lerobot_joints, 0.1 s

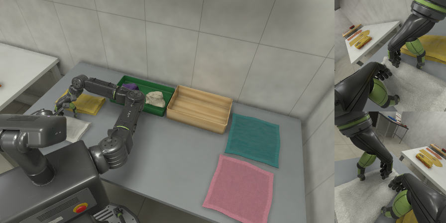R joints 78 43 -74 88 104 -65 -22, 511 -124 46, -16 8 -98, 44 90 1, 58, tips 15 10 124, 21 83 126, 4 83 125, -13 83 122, -27 85 109. L joints 88 10 -91 105 50 -94 113, 461 -60 43, 3 -16 -99, -97 -26 1, 57, tips 15 -11 124, 21 -82 125, 4 -83 125, -13 -84 122, -28 -86 109. Torso joints 295. Base. Camera -428 -139 972, 56 -37 -74, -53 -85 3
{"right_j1.pos": 77.7, "right_j2.pos": 43.3, "right_j3.pos": -74.5, "right_j4.pos": 87.7, "right_j5.pos": 103.6, "right_j6.pos": -65.1, "right_j7.pos": -21.9, "right_grip.pos": 60, "right_thumb_x.pos": 14.7, "right_thumb_y.pos": 10.3, "right_thumb_z.pos": 124.4, "right_index_x.pos": 20.9, "right_index_y.pos": 83.0, "right_index_z.pos": 125.6, "right_middle_x.pos": 4.2, "right_middle_y.pos": 83.0, "right_middle_z.pos": 125.1, "right_ring_x.pos": -12.7, "right_ring_y.pos": 82.9, "right_ring_z.pos": 121.8, "right_little_x.pos": -27.3, "right_little_y.pos": 85.4, "right_little_z.pos": 109.5, "left_j1.pos": 88.1, "left_j2.pos": 9.7, "left_j3.pos": -91.3, "left_j4.pos": 105.2, "left_j5.pos": 50.4, "left_j6.pos": -93.9, "left_j7.pos": 112.6, "left_grip.pos": 60, "left_thumb_x.pos": 15.1, "left_thumb_y.pos": -10.5, "left_thumb_z.pos": 124.1, "left_index_x.pos": 20.9, "left_index_y.pos": -82.5, "left_index_z.pos": 125.1, "left_middle_x.pos": 3.6, "left_middle_y.pos": -82.8, "left_middle_z.pos": 125.3, "left_ring_x.pos": -12.8, "left_ring_y.pos": -83.6, "left_ring_z.pos": 121.7, "left_little_x.pos": -27.9, "left_little_y.pos": -85.6, "left_little_z.pos": 109.2, "t1.pos": 294.6, "forward.pos": 0.0, "left.pos": 0.0, "turn_left.pos": 0.0}

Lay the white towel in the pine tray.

{"right_j1.pos": 76.4, "right_j2.pos": 43.4, "right_j3.pos": -74.6, "right_j4.pos": 88.2, "right_j5.pos": 102.8, "right_j6.pos": -63.8, "right_j7.pos": -22.1, "right_grip.pos": 60, "right_thumb_x.pos": 14.8, "right_thumb_y.pos": 10.4, "right_thumb_z.pos": 124.5, "right_index_x.pos": 20.8, "right_index_y.pos": 83.1, "right_index_z.pos": 125.6, "right_middle_x.pos": 4.2, "right_middle_y.pos": 82.4, "right_middle_z.pos": 125.0, "right_ring_x.pos": -12.6, "right_ring_y.pos": 83.1, "right_ring_z.pos": 121.9, "right_little_x.pos": -26.9, "right_little_y.pos": 84.8, "right_little_z.pos": 109.4, "left_j1.pos": 87.0, "left_j2.pos": 9.6, "left_j3.pos": -92.5, "left_j4.pos": 105.2, "left_j5.pos": 48.7, "left_j6.pos": -93.6, "left_j7.pos": 113.2, "left_grip.pos": 59, "left_thumb_x.pos": 15.1, "left_thumb_y.pos": -10.6, "left_thumb_z.pos": 124.1, "left_index_x.pos": 20.8, "left_index_y.pos": -82.6, "left_index_z.pos": 125.1, "left_middle_x.pos": 3.7, "left_middle_y.pos": -82.9, "left_middle_z.pos": 125.3, "left_ring_x.pos": -12.8, "left_ring_y.pos": -83.7, "left_ring_z.pos": 121.7, "left_little_x.pos": -27.9, "left_little_y.pos": -85.7, "left_little_z.pos": 109.2, "t1.pos": 294.6, "forward.pos": 0.2, "left.pos": 0.2, "turn_left.pos": 0.0}
